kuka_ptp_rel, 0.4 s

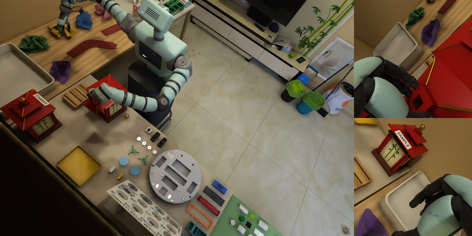R joints -36 87 67 116 126 -89 31, 359 -459 349, 0 0 -100, 98 20 0, 27, tips 13 12 104, 13 67 105, 5 37 62. L joints 89 34 -49 70 130 -96 -5, 553 5 314, -1 1 -100, -4 100 1, 31, tips 13 -15 103, 18 -59 106, 1 -59 108. Torso joints 235. Base. Camera 930 572 1320, -51 -15 -85, -59 78 22

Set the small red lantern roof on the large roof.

R: PTP_REL {A1 -0.02, A2 -0.11, A3 0.10, A4 0.08, A5 0.03, A6 -0.08, A7 0.02}
R: GRIP(27.0)
L: PTP_REL {A1 0.78, A2 1.78, A3 0.41, A4 7.59, A5 0.42, A6 1.27, A7 4.59}
L: GRIP(16.3)
